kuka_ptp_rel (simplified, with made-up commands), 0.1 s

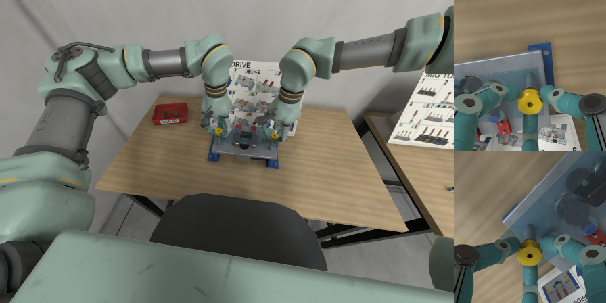R joints 116 24 -119 103 -93 82 -149, 482 -105 151, 0 0 -100, 97 24 0, 27, tips 0 -21 146, 19 11 146, -18 11 146. L joints 97 27 -90 102 -120 111 150, 482 95 151, 0 0 -100, -36 93 0, 26, tips 0 21 147, 19 -11 147, -18 -10 147. Torso joints 315. Base. Camera 100 10 541, 59 8 -80, 14 -99 0

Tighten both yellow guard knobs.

R: GRIP(22.8)
R: SET_thumb({thumb_x 0.0, thumb_y 4.8, thumb_z -0.3})
R: SET_index({index_x -4.6, index_y -2.6, index_z -0.4})
R: SET_middle({middle_x 4.7, middle_y -2.6, middle_z -0.4})
L: GRIP(22.4)
L: SET_thumb({thumb_x 0.0, thumb_y -3.8, thumb_z -1.0})
L: SET_index({index_x -4.4, index_y 2.1, index_z -1.1})
L: SET_middle({middle_x 3.0, middle_y 1.8, middle_z -1.2})
